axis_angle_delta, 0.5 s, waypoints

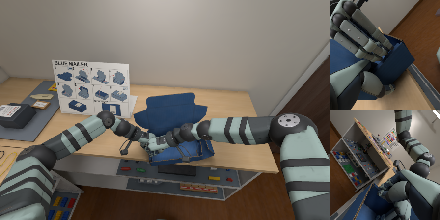R 408 96 899, -6 32 -95, -17 93 33, 0, tips 12 33 104, 18 41 105, 4 40 104, -11 42 102. L 467 115 839, 0 -3 -100, -23 97 -3, 22, tips 13 -22 104, 18 -56 105, 3 -57 105, -11 -57 102. Base. Head 6 49. Camera 127 7 1512, 66 7 -75, 11 -99 0

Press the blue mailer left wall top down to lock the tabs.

right position: 0.2 -0.3 -1.6; rotation: -0.96 -0.06 -0.28 1.5; thumb: 0.0 0.4 -0.1; index: 0.0 0.0 -0.1; middle: 0.0 0.1 0.0; ring: 0.0 0.0 0.0
left position: 0.1 0.3 2.4; rotation: 0.69 0.12 0.71 1.8; gripper: 2.2; thumb: 0.0 0.0 0.0; index: 0.0 0.0 0.0; middle: 0.0 0.1 0.0; ring: 0.0 0.0 0.0
base: 0.0 0.0 0.0
